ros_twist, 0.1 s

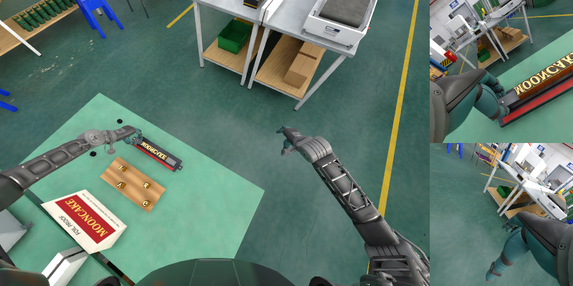R 479 -330 900, 0 0 -100, 100 0 0, 96, tips 15 -12 123, 21 106 124, 4 106 125, -13 107 122. L 516 428 836, -2 -5 -100, -86 51 -1, 23, tips 16 -27 125, 24 -65 126, 6 -65 124, -10 -43 56. Camera 216 0 1566, 36 0 -93, 0 -100 0

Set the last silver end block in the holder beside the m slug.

right_twist: {linear: {x: 0.000, y: 0.000, z: 0.000}, angular: {x: 0.00, y: 0.00, z: 0.00}}
right_gripper: {position: 0.096}
right_thumb: {thumb_x: 0.000, thumb_y: 0.000, thumb_z: 0.000}
right_index: {index_x: 0.000, index_y: 0.000, index_z: 0.000}
right_middle: {middle_x: 0.000, middle_y: 0.000, middle_z: 0.000}
right_ring: {ring_x: 0.000, ring_y: 0.000, ring_z: 0.000}
left_twist: {linear: {x: -0.002, y: 0.001, z: 0.053}, angular: {x: 0.00, y: 0.00, z: 0.00}}
left_gripper: {position: 0.030}
left_thumb: {thumb_x: -0.001, thumb_y: 0.030, thumb_z: 0.003}
left_index: {index_x: -0.001, index_y: -0.025, index_z: 0.001}
left_middle: {middle_x: 0.000, middle_y: -0.023, middle_z: 0.002}
left_ring: {ring_x: 0.000, ring_y: 0.000, ring_z: 0.000}
